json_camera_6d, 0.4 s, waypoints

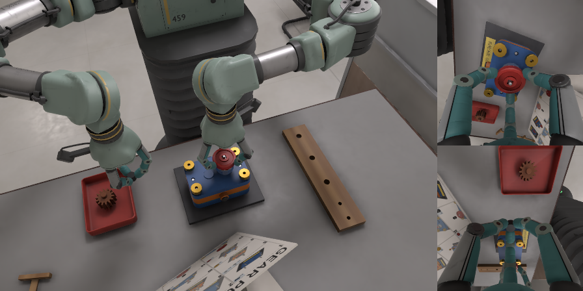R -190 64 702, 5 59 80, 21 -79 57, 12, tips 0 -13 146, 12 7 146, -13 8 146. L 13 26 763, 5 59 80, 92 29 -27, 48, tips 0 32 146, 28 -16 146, -28 -16 146. Base. Camera 763, -5 -59 -80
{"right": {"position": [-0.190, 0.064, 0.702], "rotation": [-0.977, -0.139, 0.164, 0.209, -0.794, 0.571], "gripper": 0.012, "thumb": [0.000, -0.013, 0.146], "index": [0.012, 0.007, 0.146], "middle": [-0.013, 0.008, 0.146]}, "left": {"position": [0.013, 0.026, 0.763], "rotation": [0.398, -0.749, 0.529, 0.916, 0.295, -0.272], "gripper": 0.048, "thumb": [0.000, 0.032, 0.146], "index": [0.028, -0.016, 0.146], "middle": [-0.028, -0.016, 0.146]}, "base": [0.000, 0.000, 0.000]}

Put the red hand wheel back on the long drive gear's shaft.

{"right": {"position": [-0.190, 0.064, 0.702], "rotation": [-0.977, -0.140, 0.164, 0.210, -0.794, 0.571], "gripper": 0.000, "thumb": [0.000, 0.000, 0.139], "index": [-0.009, -0.003, 0.133], "middle": [0.007, -0.003, 0.133]}, "left": {"position": [0.013, 0.030, 0.769], "rotation": [0.398, -0.750, 0.529, 0.916, 0.294, -0.272], "gripper": 0.034, "thumb": [0.000, 0.017, 0.141], "index": [0.010, -0.005, 0.139], "middle": [-0.009, -0.005, 0.138]}, "base": [0.000, 0.000, 0.000]}
